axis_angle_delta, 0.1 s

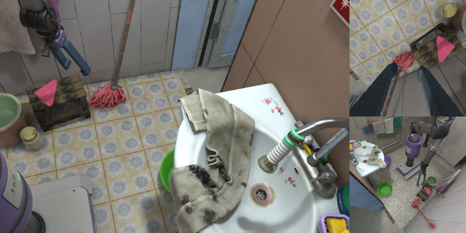R 350 596 537, 16 31 -94, -82 57 4, 68. Camera 404 -392 1580, 25 50 -83, 95 -30 10

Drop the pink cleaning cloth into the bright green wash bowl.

position: -3.0 1.9 -2.9; rotation: -0.03 -0.11 0.99 4.0
